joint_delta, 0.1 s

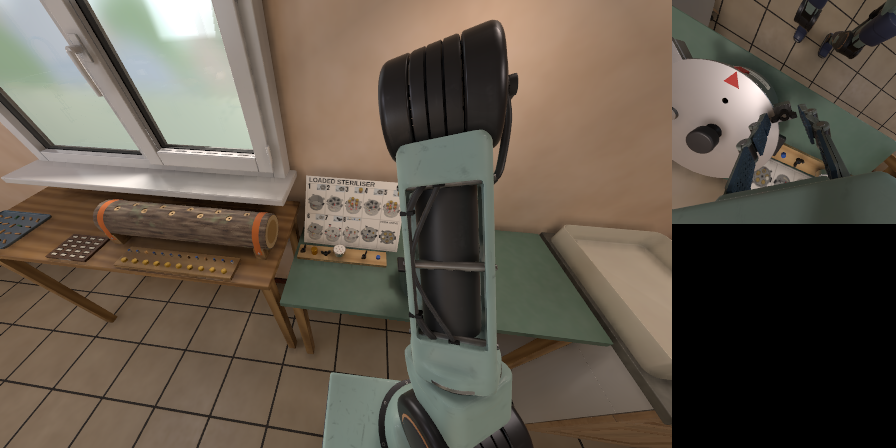R joints -28 31 -46 128 39 36 89, 395 -76 184, 0 0 -100, -69 72 0, 51. Torso joints 439. Base. Camera 1 144 798, 70 7 -71, 11 -99 0

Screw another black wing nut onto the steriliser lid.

R484486482501483511514500 B500500500
